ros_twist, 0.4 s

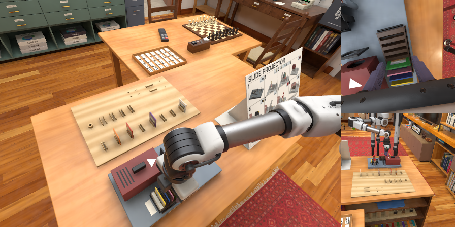R 548 114 72, 0 -1 -100, -94 -34 0, 60. Base. Camera 402 205 578, 62 -24 -75, -26 -96 9

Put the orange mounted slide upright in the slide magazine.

twist: {linear: {x: 0.002, y: 0.000, z: 0.037}, angular: {x: 0.00, y: 0.00, z: 0.00}}
gripper: {position: 0.066}
cmd_vel: {linear: {x: 0.000, y: 0.000}, angular: {z: 0.000}}
